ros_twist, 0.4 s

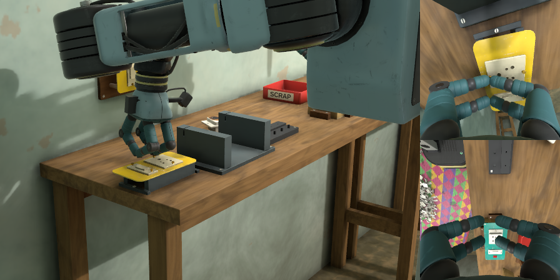R 397 -430 143, 0 0 -100, 100 0 0, 14, tips 19 -15 109, 19 15 109, -19 15 109, -19 -15 110. L 476 86 34, 3 11 -99, -97 26 0, 0, tips 19 7 109, 19 -8 110, -19 -7 109, -19 7 109. Base. Camera -311 898 434, 59 -75 -31, -79 -62 0

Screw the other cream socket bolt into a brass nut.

right_twist: {linear: {x: 0.000, y: 0.000, z: 0.000}, angular: {x: 0.00, y: 0.00, z: 0.00}}
right_gripper: {position: 0.013}
right_thumb: {thumb_x: 0.000, thumb_y: 0.000, thumb_z: 0.000}
right_index: {index_x: 0.000, index_y: 0.000, index_z: 0.000}
right_middle: {middle_x: 0.000, middle_y: 0.000, middle_z: 0.000}
right_ring: {ring_x: 0.000, ring_y: 0.000, ring_z: 0.000}
left_twist: {linear: {x: -0.033, y: -0.006, z: 0.009}, angular: {x: 0.00, y: 0.00, z: 1.73}}
left_gripper: {position: 0.013}
left_thumb: {thumb_x: 0.000, thumb_y: 0.016, thumb_z: 0.001}
left_index: {index_x: 0.000, index_y: -0.010, index_z: -0.002}
left_middle: {middle_x: 0.000, middle_y: -0.015, middle_z: 0.001}
left_ring: {ring_x: 0.000, ring_y: 0.014, ring_z: 0.001}
cmd_vel: {linear: {x: 0.000, y: 0.000}, angular: {z: 0.000}}
